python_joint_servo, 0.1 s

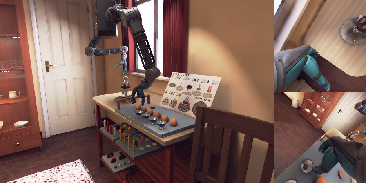R joints 24 81 -97 71 -39 56 13, 106 -569 111, -1 0 -100, -49 87 1, 59, tips 15 10 124, 24 84 125, 6 84 125, -10 41 66. L joints -39 19 -7 138 9 -104 12, 143 241 243, -70 11 -71, -71 5 70, 96, tips 15 12 123, 21 -106 124, 4 -106 125, -13 -107 122. Torso joints 674. Base. Camera -224 -1690 436, 27 94 -21, 96 -28 -1
right.servo_j([0.427, 1.408, -1.701, 1.238, -0.673, 0.971, 0.222])
right.gripper.move(0.059)
right.move_thumb(0.015, 0.010, 0.124)
right.move_index(0.024, 0.084, 0.125)
right.move_middle(0.006, 0.084, 0.125)
right.move_ring(-0.010, 0.041, 0.066)
left.servo_j([-0.679, 0.325, -0.125, 2.407, 0.160, -1.818, 0.212])
left.gripper.move(0.096)
left.move_thumb(0.015, 0.012, 0.123)
left.move_index(0.021, -0.106, 0.124)
left.move_middle(0.004, -0.106, 0.125)
left.move_ring(-0.013, -0.107, 0.122)
torso.move(0.674)
base.move(0.000, 0.000, 0.000)

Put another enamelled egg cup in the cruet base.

right.servo_j([0.409, 1.323, -1.698, 1.068, -0.694, 1.037, 0.109])
right.move_middle(0.006, 0.083, 0.125)
right.move_ring(-0.010, 0.040, 0.065)
left.servo_j([-0.680, 0.325, -0.124, 2.407, 0.160, -1.817, 0.212])
